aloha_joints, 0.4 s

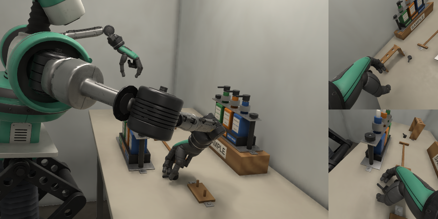R joints 85 64 -97 97 121 -65 -44, 399 -212 822, -43 1 -90, 28 95 -13, 40, tips 14 20 124, 23 75 126, 6 76 125, -10 40 66, -21 39 60. L joints 112 85 -93 101 99 -64 -9, 507 388 1032, 0 0 -100, -91 42 0, 45, tips 15 -17 124, 24 -77 125, 6 -77 126, -10 -40 66, -22 -39 59. Torso joints 234. Base. Camera -92 -1017 1293, 48 84 -27, 88 -48 6
[1.961, 1.483, -1.626, 1.766, 1.729, -1.123, -0.156, 0.47, 0.015, -0.017, 0.124, 0.024, -0.077, 0.125, 0.006, -0.077, 0.126, -0.010, -0.040, 0.066, -0.022, -0.039, 0.059, 1.476, 1.120, -1.701, 1.702, 2.111, -1.130, -0.772, 0.42, 0.014, 0.020, 0.124, 0.023, 0.075, 0.126, 0.006, 0.076, 0.125, -0.010, 0.040, 0.066, -0.021, 0.039, 0.060, 0.234, 0.000, 0.000, 0.000]

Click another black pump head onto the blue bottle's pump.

[1.965, 1.485, -1.622, 1.769, 1.729, -1.128, -0.155, 0.47, 0.015, -0.017, 0.124, 0.023, -0.077, 0.125, 0.006, -0.077, 0.126, -0.010, -0.040, 0.066, -0.021, -0.039, 0.059, 1.540, 1.133, -1.735, 1.732, 2.125, -1.146, -0.745, 0.50, 0.015, 0.020, 0.124, 0.023, 0.075, 0.126, 0.005, 0.090, 0.128, -0.010, 0.040, 0.066, -0.021, 0.039, 0.059, 0.232, 0.000, 0.000, 0.000]
